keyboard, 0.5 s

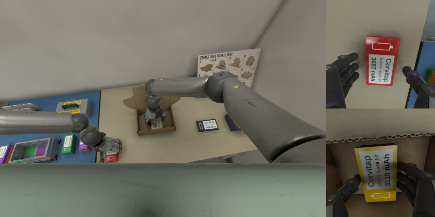R -47 772 357, 0 100 0, -99 0 -15, 70, tips 0 -48 145, 23 40 147, 0 40 147, -23 39 147. L -298 770 176, 0 100 0, -99 0 -11, 91, tips 0 56 145, 23 -54 147, 0 -53 147, -23 -53 147. Base. Head 0 60. Camera 812, 0 87 50, 100 0 0

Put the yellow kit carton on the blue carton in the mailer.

R> d25 r72 s11 k1 z24 thumb 0 -12 0 index 0 15 0 middle 0 15 0 ring 0 15 0 L> f14
